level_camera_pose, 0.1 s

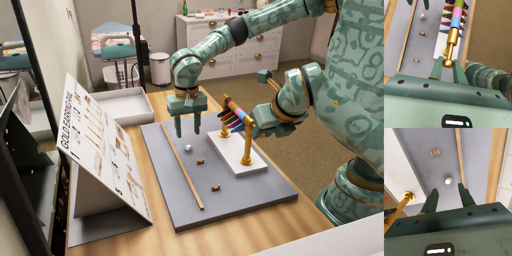R -22 455 750, 0 100 1, -95 0 -31, 47. L 165 374 602, -18 81 56, 95 0 31, 24. Base. Camera 1387, -1 51 86, 100 2 0
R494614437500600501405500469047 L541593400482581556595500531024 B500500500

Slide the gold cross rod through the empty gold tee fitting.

L541593401482581556595500531015
